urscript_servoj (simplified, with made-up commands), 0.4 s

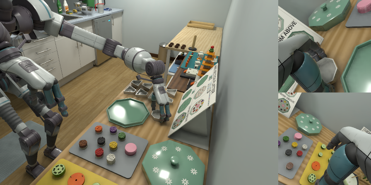R joints 103 68 -58 130 -116 86 -123, 636 -274 284, 0 0 -100, 100 0 0, 78, tips 22 -9 153, 22 125 154, 8 54 93. L joints 89 34 -58 75 68 -59 -10, 904 157 25, -1 0 -100, -76 65 0, 79, tips 22 -9 153, 33 -109 155, 9 -109 154. Torso joints 402. Base. Camera 1071 -577 647, -31 78 -55, 92 39 5
right: servoj([1.7903, 1.1933, -1.0129, 2.2648, -2.0304, 1.5076, -2.1505])
right: rq_move(88)
right: set_thumb([0.022, -0.009, 0.153])
right: set_index([0.022, 0.125, 0.154])
right: set_middle([0.008, 0.054, 0.093])
left: servoj([1.5478, 0.6016, -1.0127, 1.3130, 1.1908, -1.0265, -0.1707])
left: rq_move(85)
left: set_thumb([0.022, -0.009, 0.153])
left: set_index([0.033, -0.109, 0.155])
left: set_middle([0.009, -0.109, 0.154])
set_torso([0.402])
set_base([0.000, 0.000, 0.0000])

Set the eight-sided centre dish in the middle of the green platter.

right: rq_move(87)
right: set_index([0.022, 0.125, 0.155])
right: set_middle([0.008, 0.055, 0.094])
left: servoj([1.5475, 0.6017, -1.0127, 1.3135, 1.1899, -1.0262, -0.1702])
left: rq_move(135)
left: set_thumb([0.023, -0.028, 0.152])
left: set_index([0.033, -0.098, 0.155])
left: set_middle([0.009, -0.098, 0.153])
